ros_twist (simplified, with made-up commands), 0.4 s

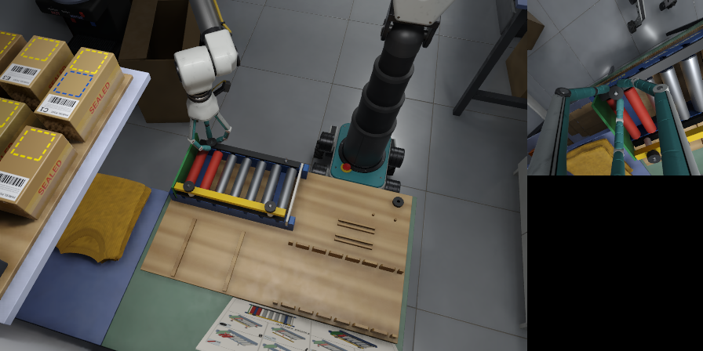R 398 -471 860, 0 -1 -100, 87 50 0, 27, tips 0 -19 198, 22 -2 198, -9 17 198. Base. Camera 953 -140 1765, -47 -15 -87, -27 96 -2

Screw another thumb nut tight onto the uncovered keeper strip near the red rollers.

twist: {linear: {x: -0.002, y: 0.029, z: 0.052}, angular: {x: 0.01, y: 0.00, z: 0.11}}
gripper: {position: 0.041}
thumb: {thumb_x: 0.000, thumb_y: -0.022, thumb_z: 0.003}
index: {index_x: 0.011, index_y: 0.030, index_z: 0.003}
middle: {middle_x: -0.026, middle_y: -0.005, middle_z: 0.001}
cmd_vel: {linear: {x: 0.000, y: 0.000}, angular: {z: 0.000}}
